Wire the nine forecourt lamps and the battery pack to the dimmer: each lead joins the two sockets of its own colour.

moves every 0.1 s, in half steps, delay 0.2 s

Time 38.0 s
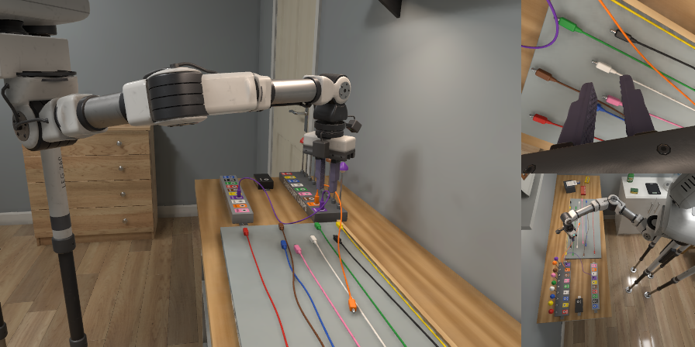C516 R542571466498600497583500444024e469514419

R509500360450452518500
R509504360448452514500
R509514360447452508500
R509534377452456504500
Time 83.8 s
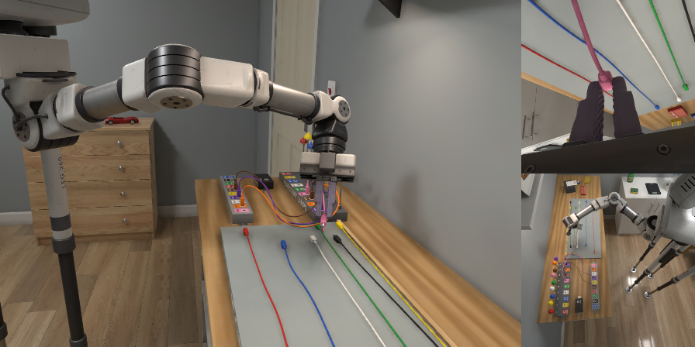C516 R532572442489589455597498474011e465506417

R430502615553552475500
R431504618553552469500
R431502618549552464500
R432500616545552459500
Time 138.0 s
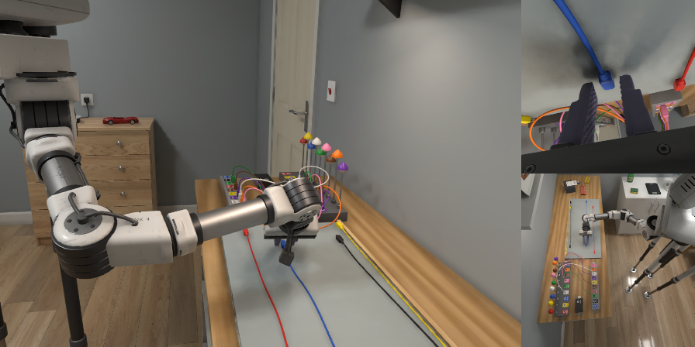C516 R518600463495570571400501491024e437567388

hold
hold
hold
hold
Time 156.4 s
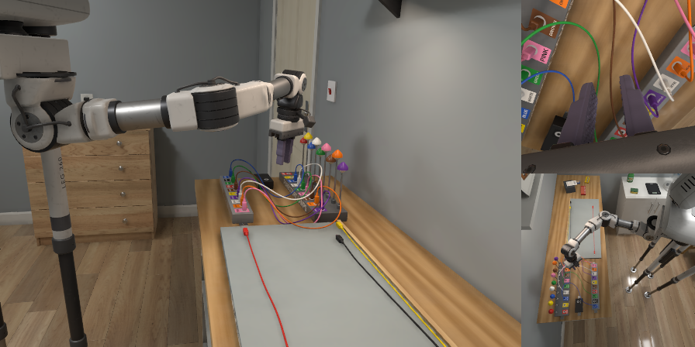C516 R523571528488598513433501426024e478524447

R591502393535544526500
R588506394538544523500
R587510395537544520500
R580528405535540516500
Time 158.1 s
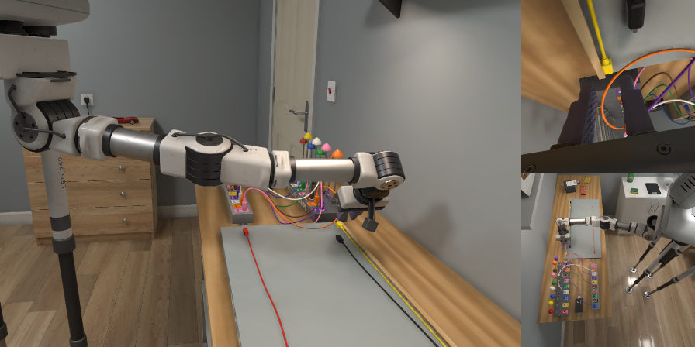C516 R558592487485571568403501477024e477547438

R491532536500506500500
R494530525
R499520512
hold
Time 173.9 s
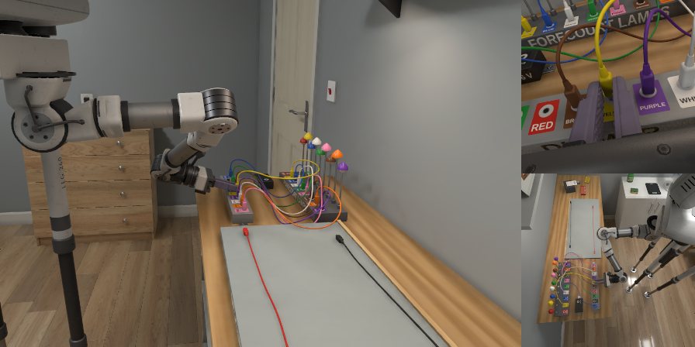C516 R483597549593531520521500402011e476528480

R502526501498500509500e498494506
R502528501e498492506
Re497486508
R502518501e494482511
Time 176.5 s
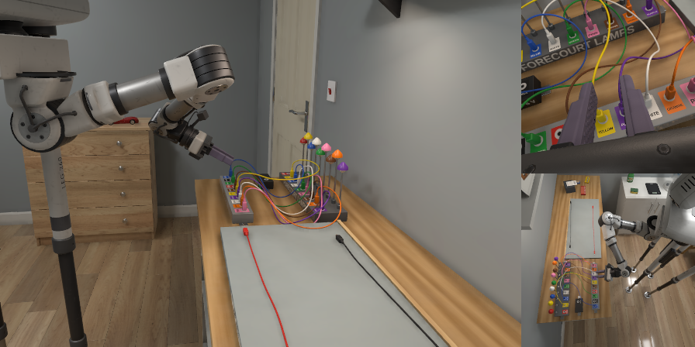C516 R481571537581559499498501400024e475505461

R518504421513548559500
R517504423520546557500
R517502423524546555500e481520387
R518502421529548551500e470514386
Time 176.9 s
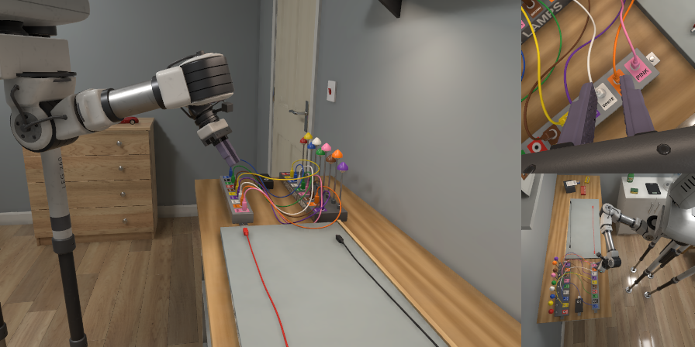C516 R484571521545588483463501407024e475512439

R519500424533548549500
R517502423540546547500
R517502423542546544500
R517502423546546539500
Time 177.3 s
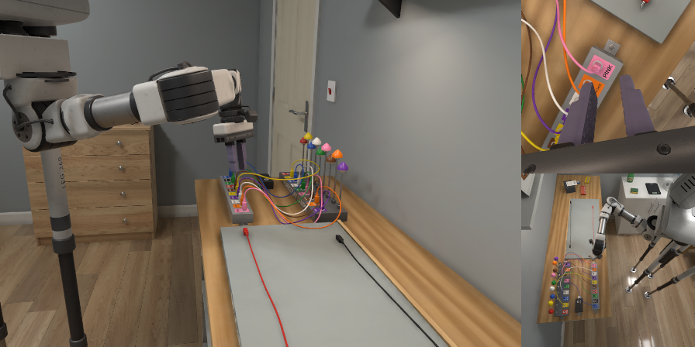C516 R488571505505600497433501425024e467520414

R517502426549546534500
R516508425552546531500
R517514426553546526500e402610418
R514532433547540520500e402618440
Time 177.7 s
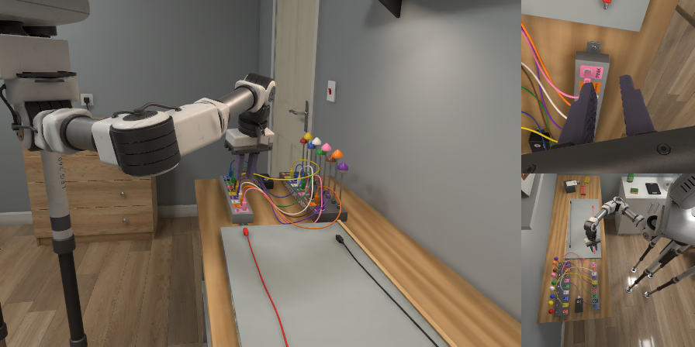C516 R492571488483592534412501452024e451539391

R511556448539532514500e410612464
R507574468527522507500
R505582484513510502500
R501572496504502501500
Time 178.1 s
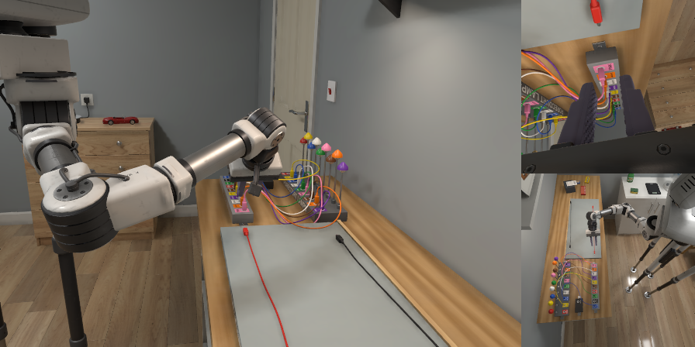C516 R495579475486573567402500479024e432561383

R498550499
R498528499
hold
hold
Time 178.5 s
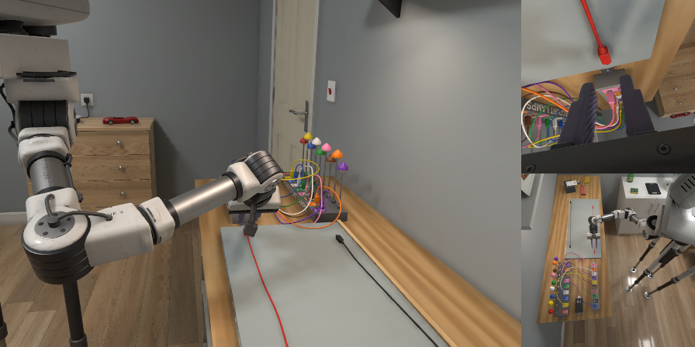C516 R495592474487570570402500481024e429568383

hold
R499506512500502500500
R497514520
R494526525500502500500
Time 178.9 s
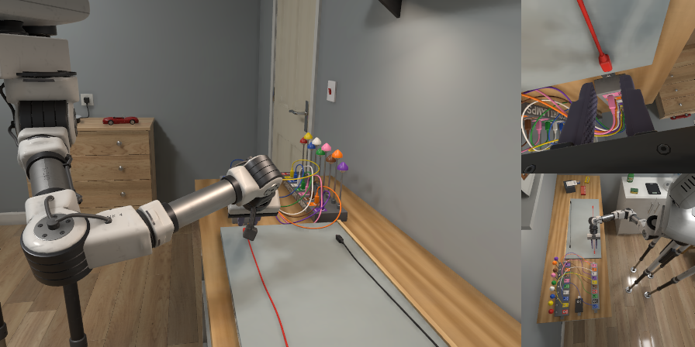C516 R495593474487570570402501481024e429568383

R494532525
R496528519
R500520507
R500510500
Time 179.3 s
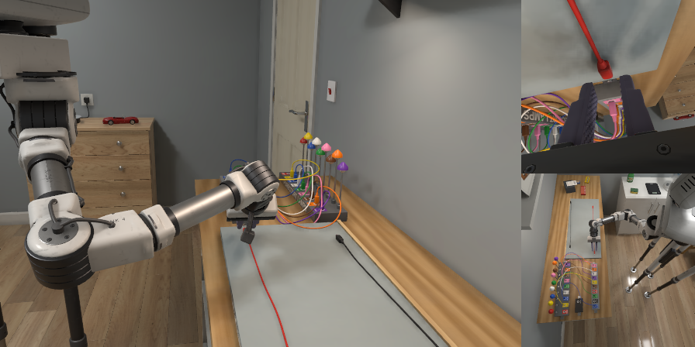C516 R494598479488570570402500482024e429571385

hold
hold
R500500500498500499476
hold
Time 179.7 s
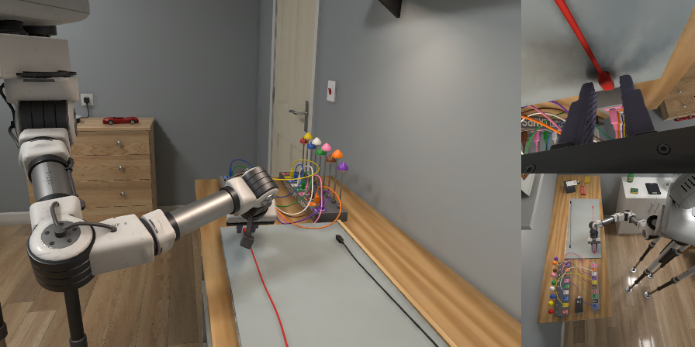C516 R494600480488570570402500483024e429571385

hold
hold
hold
hold
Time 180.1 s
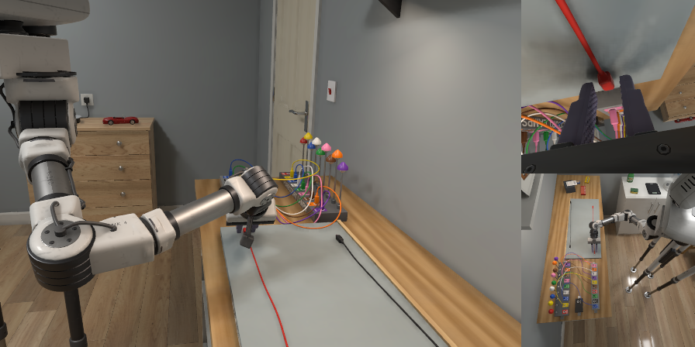C516 R494600480488571570402501483013e429571385

hold
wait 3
R500486500
R500466500
R502436504e515476496
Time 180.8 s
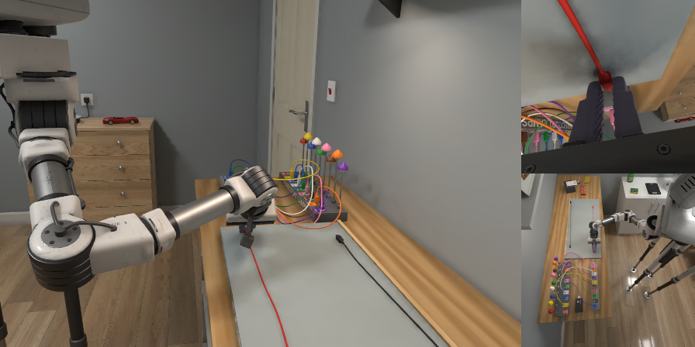C516 R494599480488571570402501483011e429571385

R503410512498496499500
R509398534490488497500
R517400562479478495500
R525426598467466491500
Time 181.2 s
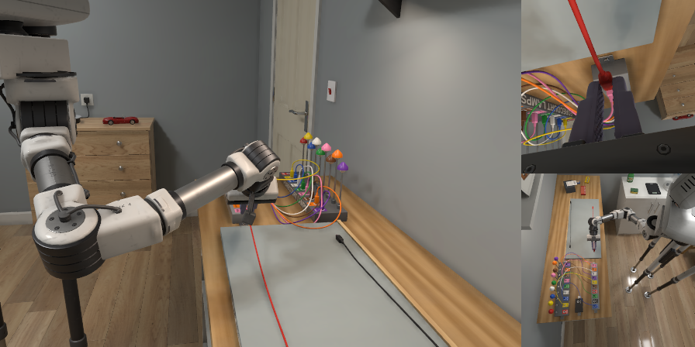C516 R495582483487573567402501479011e437561385

R530454621461458486500
R533478634460456480500e629402652
R533492634461454476500e604422669
R533500634463454473500
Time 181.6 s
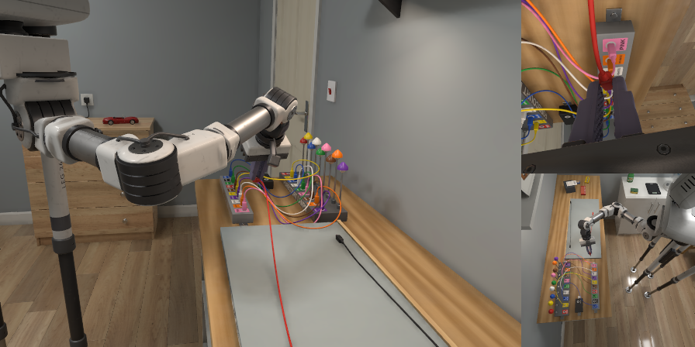C516 R501571507479589540412501452011e465538409

R535502635464454468500
R535504635467454463500
R535502635470454463500
R536502633474454461500
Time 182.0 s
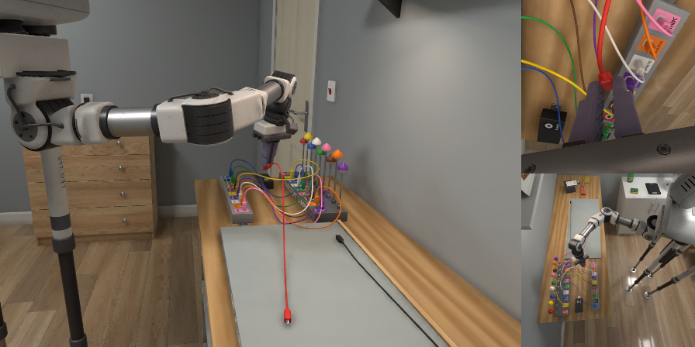C516 R508571535491599509434501425011e478524447

R536502633476452458500
R536502633480452456500
R536504633484452454500
R536504633488452452500
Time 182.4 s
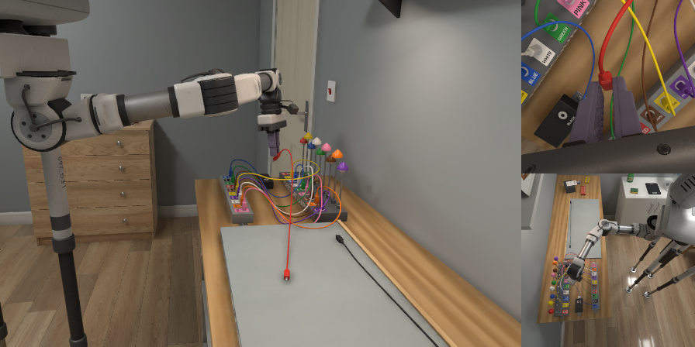C516 R515570564519598493463501407011e474517482

R538506634493452452500
R539510633496452452500
R536520626500454453500
R531540607502460460500
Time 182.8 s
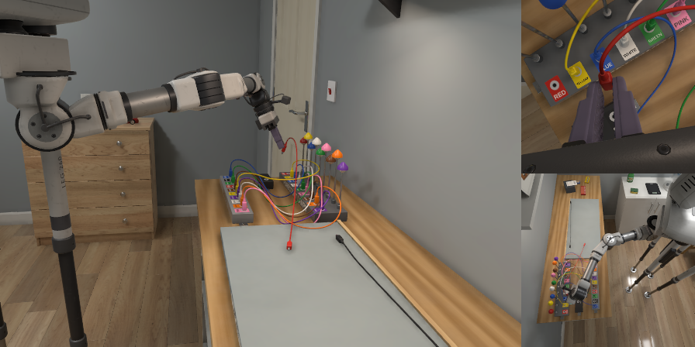C516 R522571593552585500497502400011e463520507

R525562581503470470500
R518580546503482482500
R511586518502490491500
R506570502
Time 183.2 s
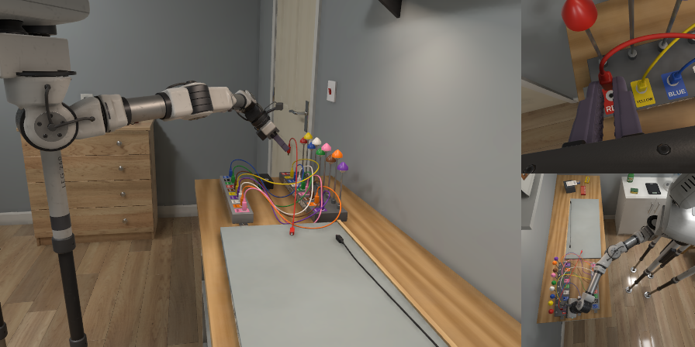C516 R526581611568572514519502402011e456529518

R501546498
R501520498
R501508498
hold
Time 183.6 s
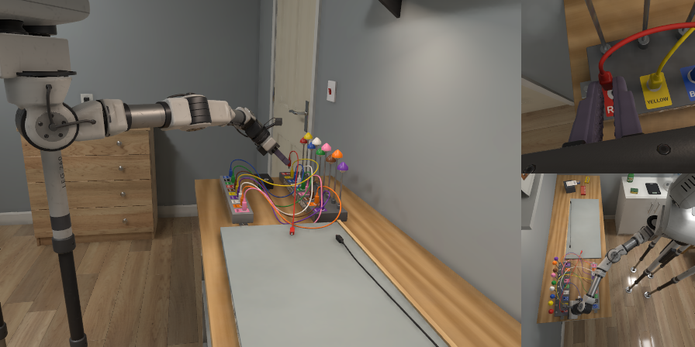C516 R526591612569571516520502402011e455535519

hold
R500510497
R500520497
R501524498
R500520500
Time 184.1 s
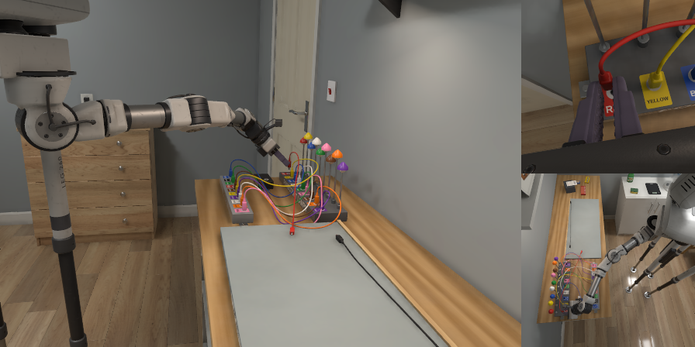C516 R526593611569571515520502402011e455536518

R500518500
R498518499
R498522499
R497528500
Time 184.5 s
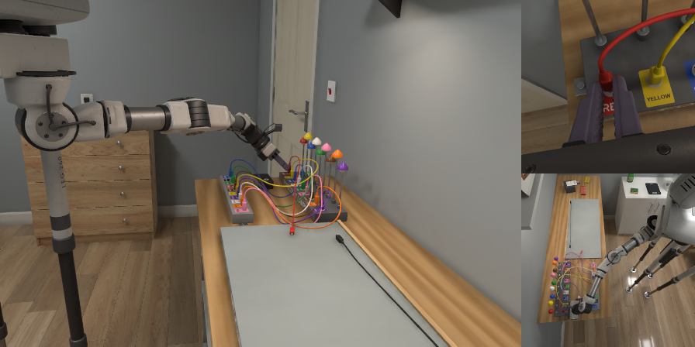C516 R527596611569570516520502402011e455538519

R497532500498500506500
R498536499
R498542499
R498542499498500509500
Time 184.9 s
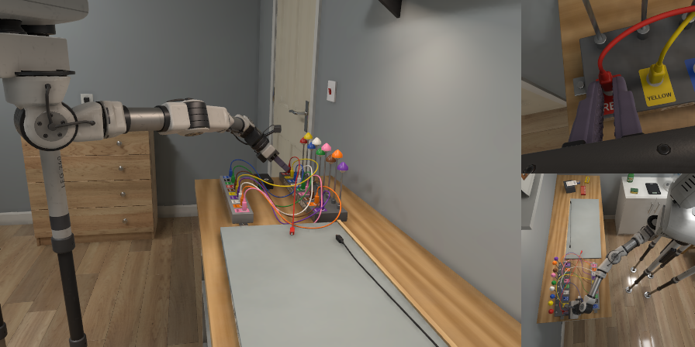C516 R527597611570570516520502402011e454539519

hold
R498536499
R498520499498498506500
R500506500498498503500
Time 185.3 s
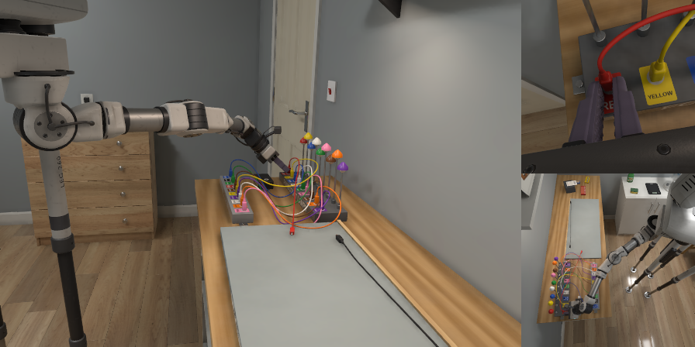C516 R527598611570570516520502402011e454539520

R501504498
R500502500499500502500
hold
hold
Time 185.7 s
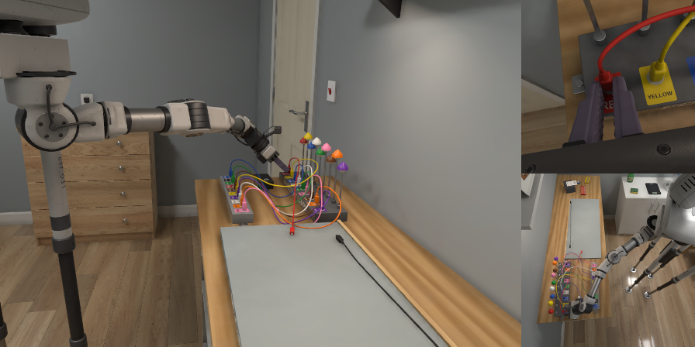C516 R527598611569570516521502402011e455539519

R500502500500500500513
hold
hold
hold
hold
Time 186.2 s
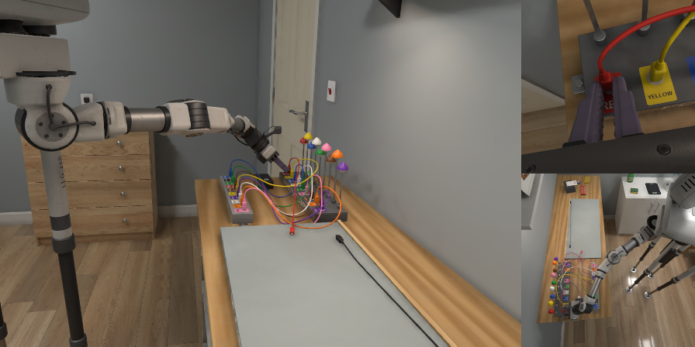C516 R526598611570570516520501402011e455539519

hold
R500498500
R498486499
R494468498
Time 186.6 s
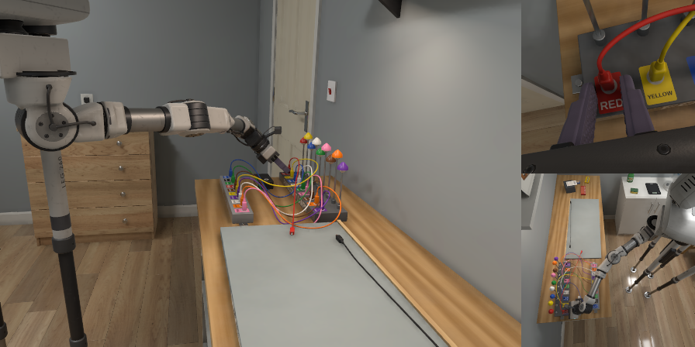C516 R526598611569570516520501402024e455539519

R489438494500500503500
R486414485498496506500
R485402459496488512500
R487410431493480522500
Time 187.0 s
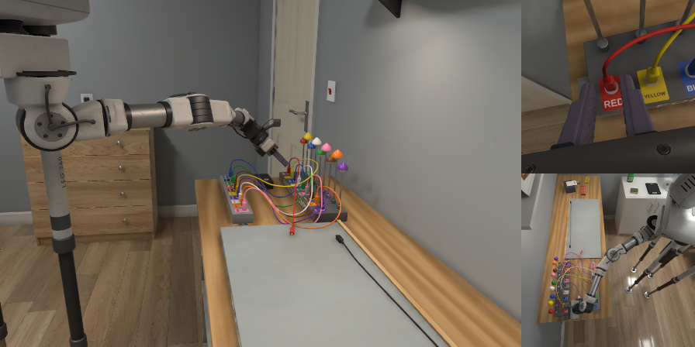C516 R524586610568572516522501402024e459530515

R493436395489472534500
R497462373484464543500
R500484361478460546500
R502496360474458545500
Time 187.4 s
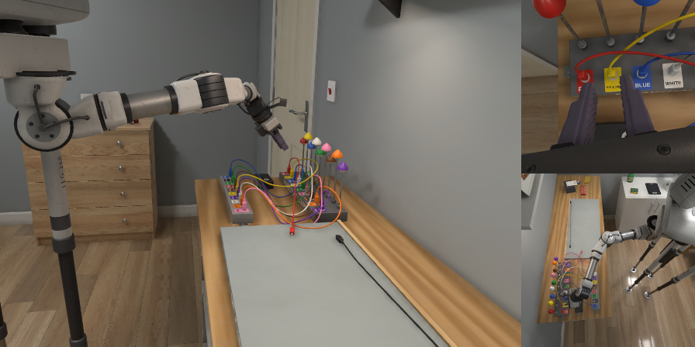C516 R522571590548585522540501408024e472518490

R502502360472456544500
R502502360469456542500
R503502358467458538500
R502502360464458536500
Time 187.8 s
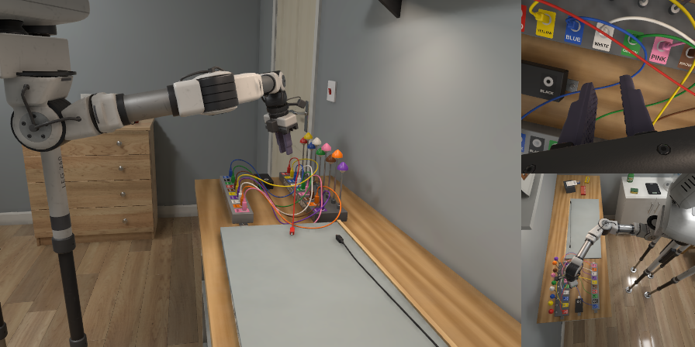C516 R523570560515598513566500425024e477517470

R502502360461458533500
R503500358457458531500
R503500358455458527500e495484479
R503502358455458521500e493462480
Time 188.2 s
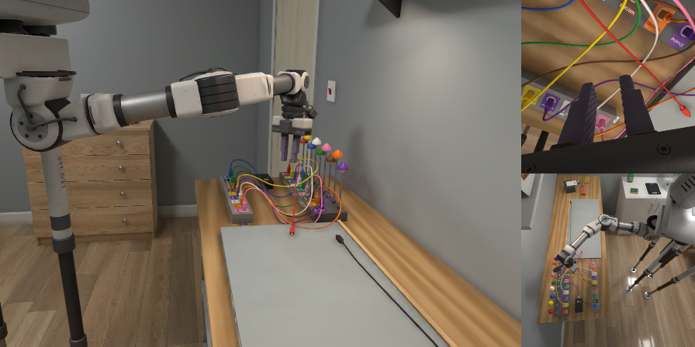C516 R523571531492599486586500449024e478517464

R503508361454458518500e491460476
R504520364454460516500e494476468
R503548385460466510500
R502570412468474506500
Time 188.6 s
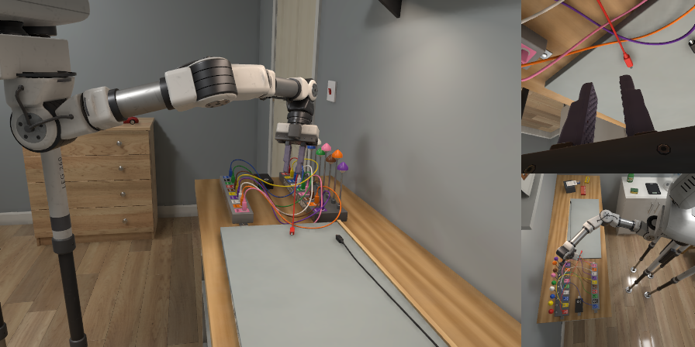C516 R523573502489587453597500477024e476510458

R502582450480484503500
R502580477
R500562493497498500500
R500540497
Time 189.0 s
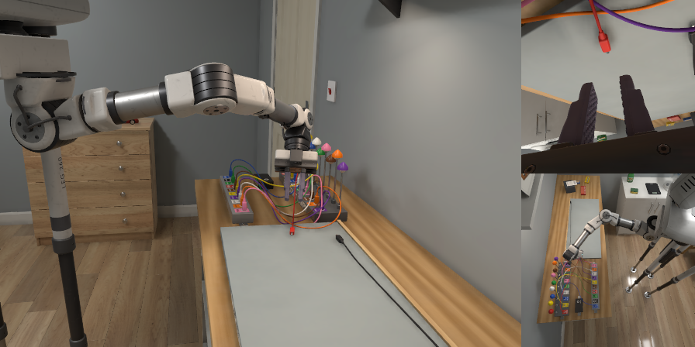C516 R524589489494579439599500490024e478516455

R499518502
hold
hold
hold
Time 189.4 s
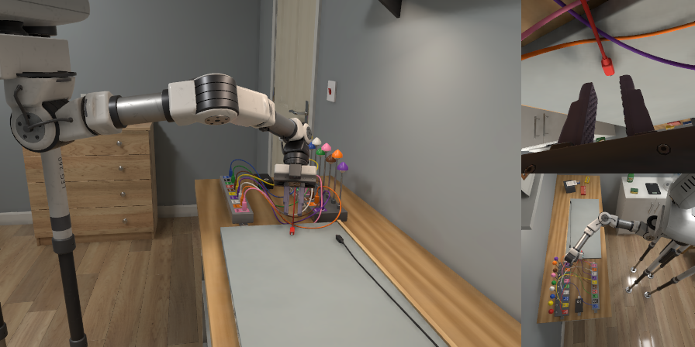C516 R524594489494578438600500490024e478519455

R501506488
R499514477500502500500
R498526469500504500500
R497534470
R497530480500502500500
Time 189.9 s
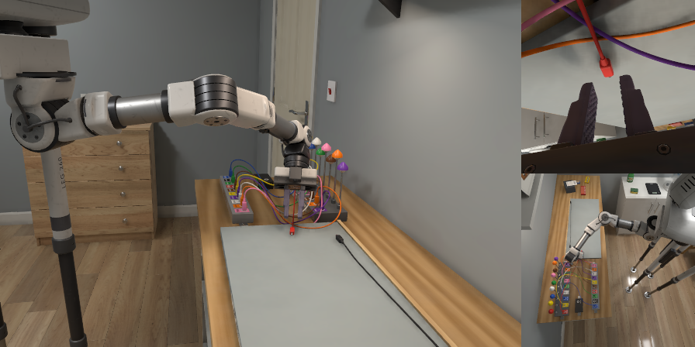C516 R524597485493578438599500489024e478520452

R500520493
hold
hold
hold
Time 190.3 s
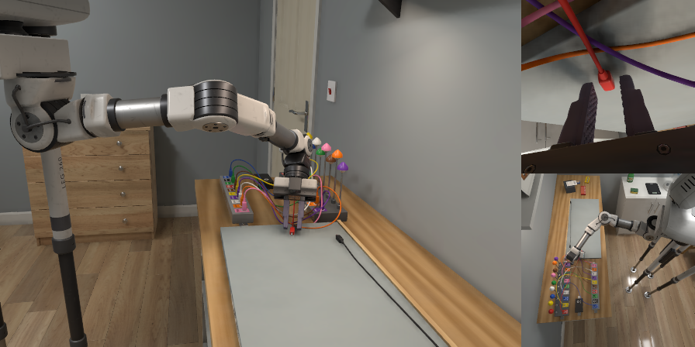C516 R523601483493578438599500488024e479522451

R500500500500500500476
hold
hold
hold
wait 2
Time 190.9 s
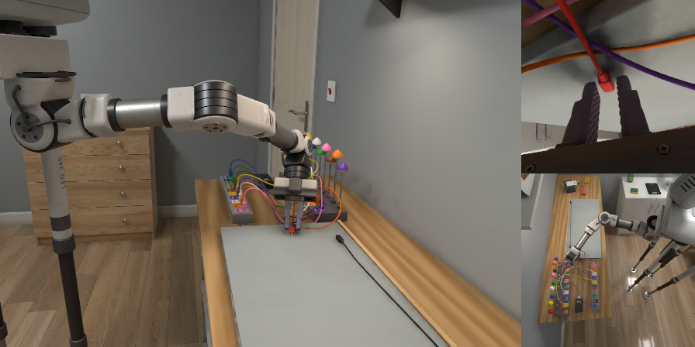C516 R524601483493578438599500488011e479522451

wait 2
R500486500
R499468502
R498438503503502500500
R496414509506504499500
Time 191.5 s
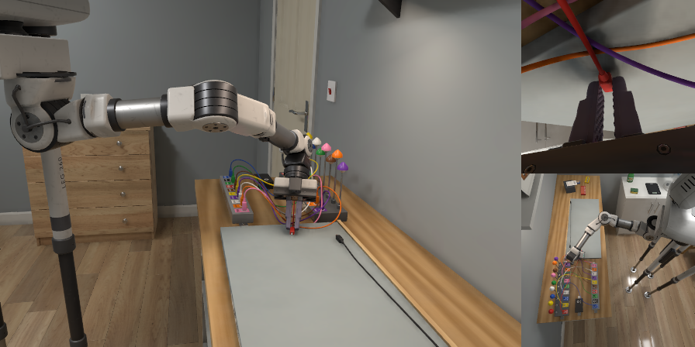C516 R524599483493578438599500488011e478520450

R485398527514512498500
R473398550525522496500
R459418576539532491500
R449446596549540484500
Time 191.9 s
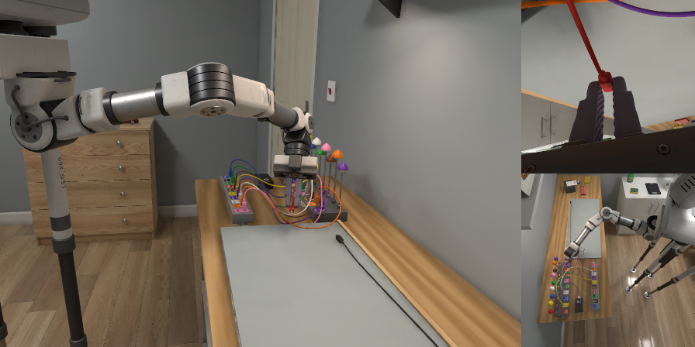C516 R521581487490583445598499482011e476510447

R443474607553546479500
R443492612553548475500
R440502615551548471500
R440502615551548465500e494512461
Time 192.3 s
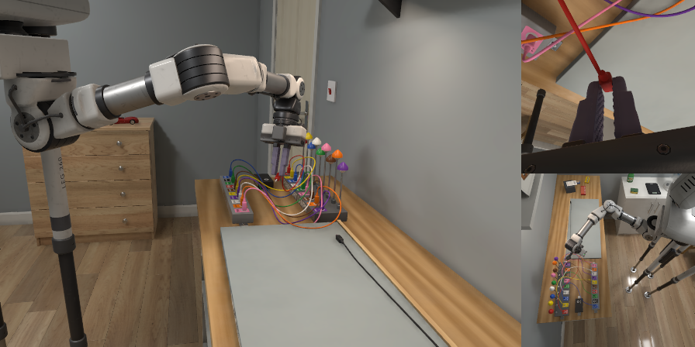C516 R510571507491597480589499454011e473505439

R440502615548548461500e498510479
R440502615544548458500e505510506
R441500618540546452500e511500546
R439502617535546449500e520514584
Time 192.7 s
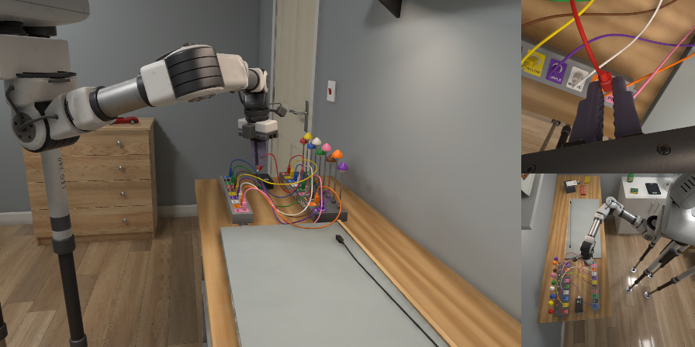C516 R498571531516598513567499426011e472505435

R441508613529546447500e518512630
R443520607525546449500e508512668
R454540590520538455500
R463562567513528465500
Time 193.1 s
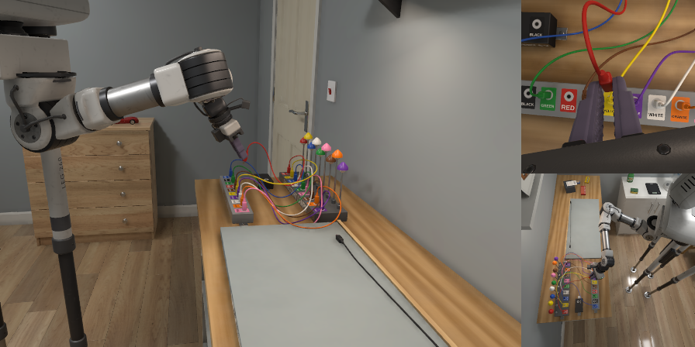C516 R485572555555580522538499408011e475508461

R480576537507516480500
R491576516503508492500e491532556
R499558502e494516528
R500536500
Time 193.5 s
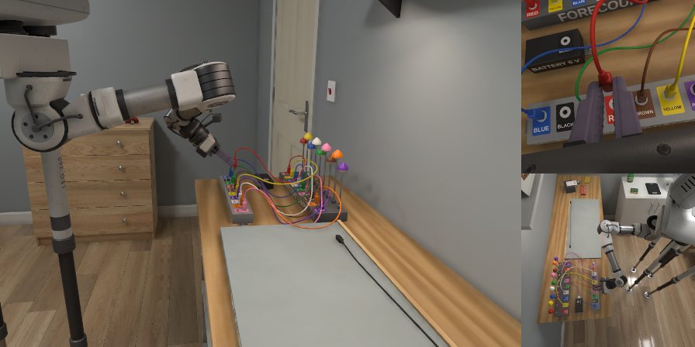C516 R479586567574565516521501402011e474516483

R500518500
hold
hold
hold
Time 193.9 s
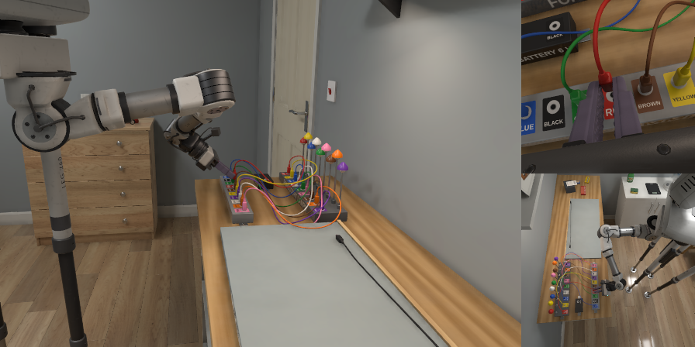C516 R479593567574565516520501402011e474518485

R500508500500500497500
R500516500
R498518499
R501516498
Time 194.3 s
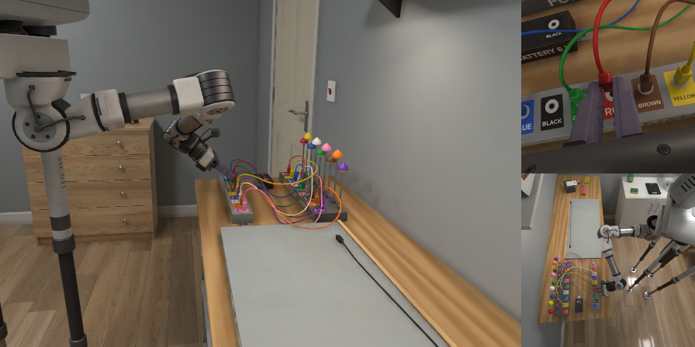C516 R479594567575564516520501402011e474519486

R501516498
R500516500
R500518500499500502500
R500522500499500504500
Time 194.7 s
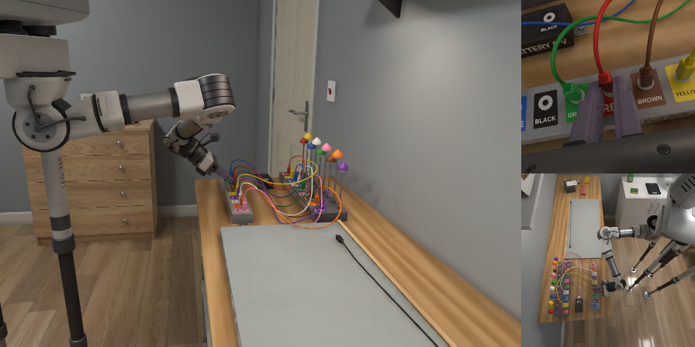C516 R478597567575564516520501402011e474521486

R500526500498498506500
R498524499498498506500
hold
R500520500
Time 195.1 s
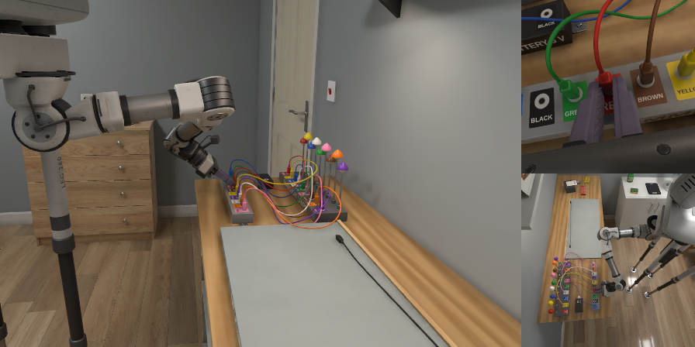C516 R478598567575564516520501402011e474522486

R500512500499500504500
R500504500499500502500
R500502500
hold
hold
